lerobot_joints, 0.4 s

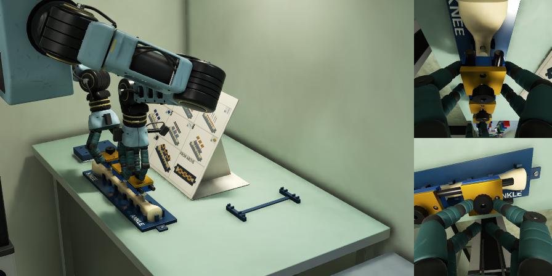R joints 65 22 -106 111 -117 75 15, 281 -17 113, -8 1 -100, -16 -99 0, 21, tips 18 -18 131, 19 19 131, -19 11 129, -19 -10 128. L joints 31 66 -77 122 -122 51 56, 298 170 85, 1 -34 -94, 100 1 1, 47, tips 19 32 131, 19 -31 131, -19 -31 131, -19 32 131. Torso joints 909. Base. Camera -315 -1367 795, 48 79 -37, 85 -52 0
{"right_j1.pos": 64.8, "right_j2.pos": 22.3, "right_j3.pos": -105.9, "right_j4.pos": 111.5, "right_j5.pos": -117.4, "right_j6.pos": 75.4, "right_j7.pos": 14.8, "right_grip.pos": 19, "right_thumb_x.pos": 18.3, "right_thumb_y.pos": -18.2, "right_thumb_z.pos": 130.9, "right_index_x.pos": 18.6, "right_index_y.pos": 19.0, "right_index_z.pos": 131.0, "right_middle_x.pos": -18.6, "right_middle_y.pos": 10.6, "right_middle_z.pos": 128.5, "right_ring_x.pos": -18.6, "right_ring_y.pos": -10.0, "right_ring_z.pos": 128.4, "left_j1.pos": 30.7, "left_j2.pos": 66.2, "left_j3.pos": -77.0, "left_j4.pos": 121.9, "left_j5.pos": -122.2, "left_j6.pos": 51.1, "left_j7.pos": 56.2, "left_grip.pos": 42, "left_thumb_x.pos": 18.5, "left_thumb_y.pos": 31.9, "left_thumb_z.pos": 130.7, "left_index_x.pos": 18.6, "left_index_y.pos": -31.2, "left_index_z.pos": 131.1, "left_middle_x.pos": -18.6, "left_middle_y.pos": -31.3, "left_middle_z.pos": 130.9, "left_ring_x.pos": -18.6, "left_ring_y.pos": 31.8, "left_ring_z.pos": 130.8, "t1.pos": 909.3, "forward.pos": 0.0, "left.pos": 0.0, "turn_left.pos": 0.0}

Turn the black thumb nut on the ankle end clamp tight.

{"right_j1.pos": 55.1, "right_j2.pos": 24.1, "right_j3.pos": -96.8, "right_j4.pos": 111.2, "right_j5.pos": -125.7, "right_j6.pos": 78.8, "right_j7.pos": 69.2, "right_grip.pos": 6, "right_thumb_x.pos": 18.4, "right_thumb_y.pos": -12.1, "right_thumb_z.pos": 129.0, "right_index_x.pos": 18.6, "right_index_y.pos": 9.1, "right_index_z.pos": 127.7, "right_middle_x.pos": -18.6, "right_middle_y.pos": 9.3, "right_middle_z.pos": 128.0, "right_ring_x.pos": -18.6, "right_ring_y.pos": -8.9, "right_ring_z.pos": 128.1, "left_j1.pos": 30.7, "left_j2.pos": 66.2, "left_j3.pos": -77.0, "left_j4.pos": 122.0, "left_j5.pos": -122.2, "left_j6.pos": 51.1, "left_j7.pos": 56.2, "left_grip.pos": 28, "left_thumb_x.pos": 18.5, "left_thumb_y.pos": 23.4, "left_thumb_z.pos": 129.4, "left_index_x.pos": 18.6, "left_index_y.pos": -16.6, "left_index_z.pos": 128.0, "left_middle_x.pos": -18.6, "left_middle_y.pos": -16.6, "left_middle_z.pos": 127.9, "left_ring_x.pos": -18.6, "left_ring_y.pos": 17.4, "left_ring_z.pos": 127.8, "t1.pos": 909.3, "forward.pos": 0.0, "left.pos": 0.0, "turn_left.pos": 0.0}
